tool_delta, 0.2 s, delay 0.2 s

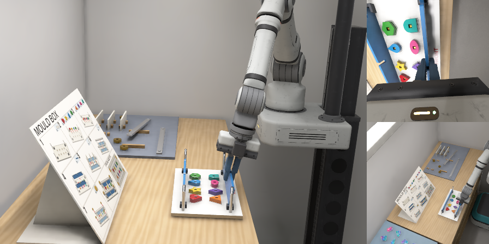R 146 483 1198, -19 98 1, 98 19 -3, 6. Base. Camera 537, 1 27 96, 100 -4 0

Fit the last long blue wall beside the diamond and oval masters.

R500499507488500499494 B500500500
